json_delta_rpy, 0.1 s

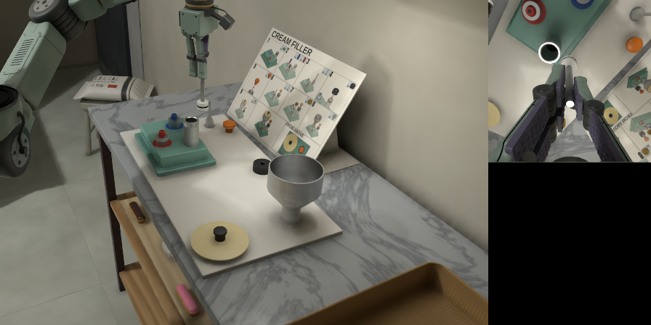R 703 -22 254, 1 0 -100, 92 39 1, 9. Camera 79 -909 664, 56 64 -53, 77 -64 5

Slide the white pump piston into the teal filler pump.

{"arm": {"position": {"x": -8.4, "y": -0.4, "z": -2.2}, "grip": 0.00}}
